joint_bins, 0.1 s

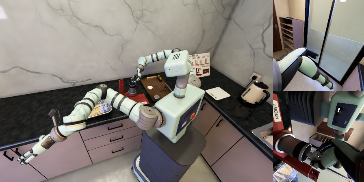R joints 113 55 -111 89 -16 71 -9, 479 -28 267, 28 76 -59, -95 31 -5, 22, tips 13 20 104, 18 55 106, 3 55 106. L joints 98 33 87 119 -28 -82 29, 243 709 396, 67 47 -57, 58 -82 0, 81, tips 13 10 103, 18 -89 104, 3 -90 105. Torso joints 262. Base. Camera -205 583 918, 55 -53 -64, -67 -74 5

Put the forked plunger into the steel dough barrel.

128 128 128 128 128 128 128 92 128 125 128 128 131 128 128 132 128 128 128 128 128 128 128 128 255 128 128 128 128 128 128 128 128 128 128 128 128 128
